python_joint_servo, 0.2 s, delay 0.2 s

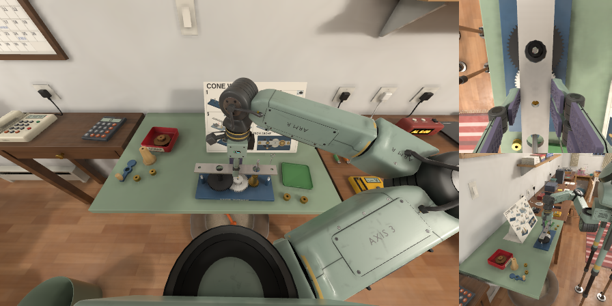R joints 74 103 -70 135 -66 95 -24, 539 -15 125, 0 0 -100, 100 -2 0, 37. Torso joints 576. Base. Head 1 49. Camera 234 1 543, 66 1 -75, 1 -100 0
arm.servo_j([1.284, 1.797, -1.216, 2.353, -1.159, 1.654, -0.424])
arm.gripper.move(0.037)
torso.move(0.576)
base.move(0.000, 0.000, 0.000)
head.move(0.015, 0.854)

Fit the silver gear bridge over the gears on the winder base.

arm.servo_j([1.284, 1.775, -1.266, 2.379, -1.210, 1.626, -0.414])
arm.gripper.move(0.027)
head.move(0.013, 0.854)
